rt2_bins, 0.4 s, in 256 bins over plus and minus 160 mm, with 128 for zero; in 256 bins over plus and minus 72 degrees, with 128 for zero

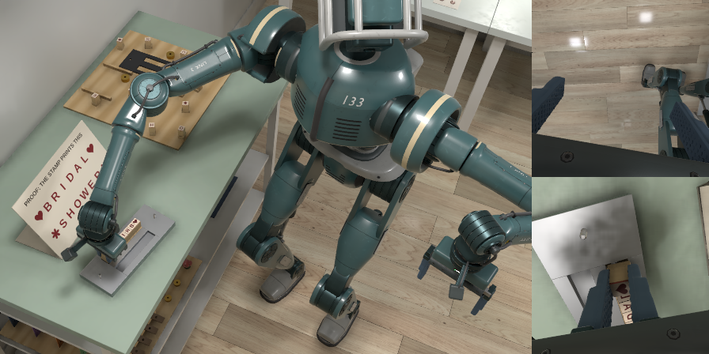R 588 -274 44, -8 -14 -99, 11 -98 13, 17. L 296 433 302, 0 0 -100, 0 -100 0, 110. Base. Camera 1044 499 1456, -50 -35 -79, -63 78 5

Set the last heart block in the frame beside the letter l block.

0 129 126 124 141 129 128 255 128 128 128 128 128 128 0 128 128 128
